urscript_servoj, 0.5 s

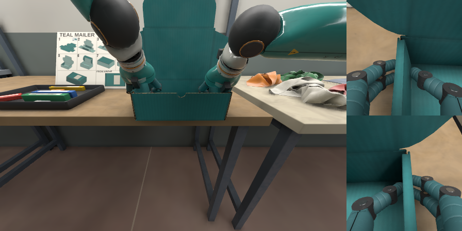R joints 76 53 -60 115 -156 81 -13, 597 -135 832, 73 -1 -69, 1 -100 2, 4, tips 0 -7 144, 12 14 146, -12 14 147. L joints 140 37 -137 112 41 -48 -135, 591 95 839, 70 1 -72, 1 -100 -1, 16, tips 0 16 144, 12 -17 146, -12 -17 146. Torso joints 407. Base. Head 0 28. Camera 189 0 963, 88 0 -47, 0 -100 0
servoj([1.3346, 0.9267, -1.0515, 2.0094, -2.7144, 1.4170, -0.2184]) # right
rq_move(246) # right
set_thumb([0.000, -0.007, 0.144]) # right
set_index([0.012, 0.014, 0.146]) # right
set_middle([-0.012, 0.014, 0.147]) # right
servoj([2.4408, 0.6421, -2.3964, 1.9599, 0.7203, -0.8376, -2.3645]) # left
rq_move(223) # left
set_thumb([0.000, 0.016, 0.144]) # left
set_index([0.012, -0.017, 0.146]) # left
set_middle([-0.012, -0.017, 0.146]) # left
set_torso([0.407])
set_base([0.000, 0.000, 0.0000])
set_head([-0.0002, 0.4896])

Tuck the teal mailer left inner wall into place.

servoj([1.3155, 0.9260, -1.0647, 2.0119, -2.7653, 1.3923, -0.2034]) # right
rq_move(255) # right
set_thumb([0.000, 0.003, 0.139]) # right
set_index([0.012, 0.002, 0.141]) # right
set_middle([-0.012, 0.001, 0.142]) # right
servoj([2.4340, 0.6371, -2.3916, 1.9544, 0.7227, -0.8270, -2.3658]) # left
rq_move(230) # left
set_index([0.012, -0.012, 0.146]) # left
set_middle([-0.012, -0.012, 0.145]) # left
set_base([0.000, 0.000, -0.0004])
